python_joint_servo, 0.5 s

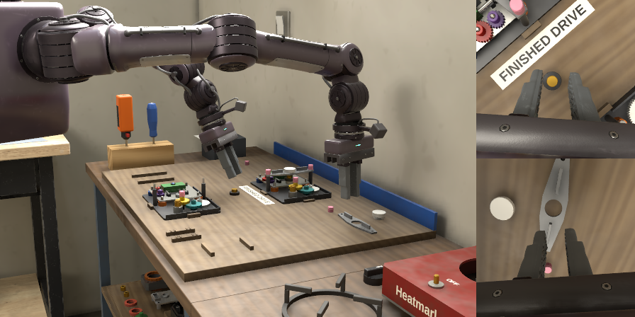R joints 96 44 -116 43 -78 15 4, 581 -499 86, 0 -7 -100, -100 8 0, 19. L joints 97 -4 -115 72 -43 8 -74, 537 -171 78, 17 -39 -91, -91 -41 0, 27. Torso joints 724. Base. Camera -500 -1308 487, 66 71 -24, 73 -68 -1
right.servo_j([1.677, 0.767, -2.027, 0.753, -1.359, 0.260, 0.078])
right.gripper.move(0.019)
left.servo_j([1.696, -0.071, -1.999, 1.248, -0.753, 0.146, -1.291])
left.gripper.move(0.027)
torso.move(0.724)
base.move(0.000, 0.000, 0.000)

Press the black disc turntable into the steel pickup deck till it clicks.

right.servo_j([1.605, 0.687, -2.055, 0.555, -1.334, 0.404, 0.266])
right.gripper.move(0.016)
left.servo_j([1.691, -0.072, -2.001, 1.245, -0.750, 0.142, -1.291])
torso.move(0.727)
